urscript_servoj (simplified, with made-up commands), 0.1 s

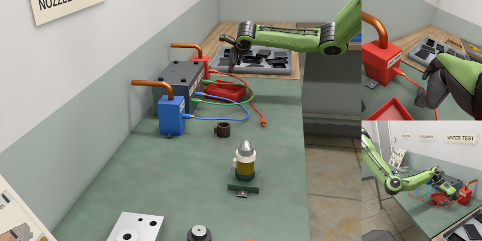R joints 11 42 85 -82 92, 491 -557 930, 25 -9 -96, -2 -100 9, 12, tips 17 28 106, 17 66 108, 6 44 74, -10 40 66. Torso joints 791. Base. Camera 453 854 1417, 16 -88 -45, -99 -15 -5
servoj([0.1900, 0.7369, 1.4796, -1.4283, 1.6130])
rq_move(224)
set_thumb([0.017, 0.028, 0.106])
set_index([0.017, 0.066, 0.108])
set_middle([0.006, 0.044, 0.074])
set_ring([-0.010, 0.040, 0.066])
set_torso([0.791])
set_base([0.000, 0.000, 0.0000])

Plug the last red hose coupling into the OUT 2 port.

servoj([0.0494, 0.7714, 1.6389, -1.4199, 1.6073])
set_thumb([0.016, 0.028, 0.106])
set_index([0.017, 0.065, 0.107])
set_base([0.000, 0.000, -0.0003])
